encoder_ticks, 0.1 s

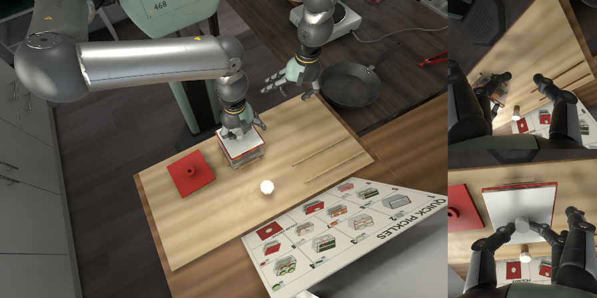R joints 100 11 -108 105 -69 5 93, 448 7 133, -1 4 -100, -1 100 4, 21, tips 0 -20 145, 23 78 145, 0 18 146, -23 79 145. L joints 116 45 -124 125 -68 7 31, 429 223 167, -1 0 -100, 71 70 -1, 38, tips 0 29 145, 23 -101 131, 0 -27 147, -23 -103 129. Torso joints 807. Base. Camera 777 -138 761, -43 11 -90, 44 89 -10
3182,2178,815,3244,1261,2104,3104,21,0,-20,145,23,78,145,0,18,146,-23,79,145,3370,2557,637,3474,1280,2129,2399,38,0,29,145,23,-101,131,0,-27,147,-23,-103,129,807,0,0,2048

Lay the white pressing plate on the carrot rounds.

3175,2176,810,3240,1265,2098,3102,6,0,-12,142,23,78,145,0,6,142,-23,79,145,3370,2557,637,3474,1280,2129,2399,38,0,28,145,23,-103,128,0,-27,147,-23,-102,130,807,0,0,2048
